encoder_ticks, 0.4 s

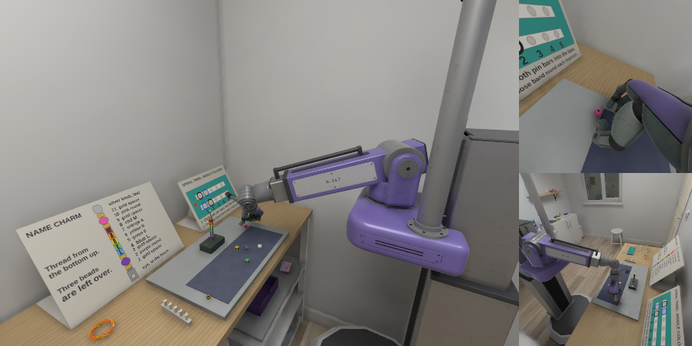R joints -20 72 32 -43 -73 129, 591 62 858, 33 1 -94, 3 -100 0, 10, tips 18 27 104, 18 68 105, 6 36 86, -8 31 78, -18 32 70. Torso joints 701. Camera 37 866 1398, 49 -82 -30, -86 -51 0
1817,2868,32,1561,1215,3512,10,18,27,104,18,68,105,6,36,86,-8,31,78,-18,32,70,701

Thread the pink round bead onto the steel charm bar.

1830,2827,24,1508,1278,3601,9,18,27,104,18,68,105,6,36,86,-8,31,77,-18,32,71,701
